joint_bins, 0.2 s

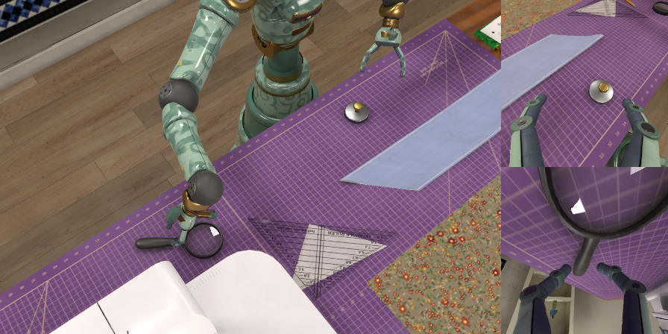R joints 42 60 -18 65 25 -101 -2, 358 -565 39, -17 -52 -84, 95 -30 -1, 26, tips 0 -19 96, 0 18 96. L joints 103 53 -105 143 -130 51 -32, 337 33 113, 48 -52 -71, -73 -68 0, 80, tips 0 46 96, 0 -45 97. Torso joints 397. Camera 859 -655 1072, -44 26 -86, 58 81 -5

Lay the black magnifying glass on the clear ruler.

127 126 127 115 126 140 125 88 128 125 129 128 133 129 128 128 128 128 128 128 128 245 128 128 128 128 128 128 128
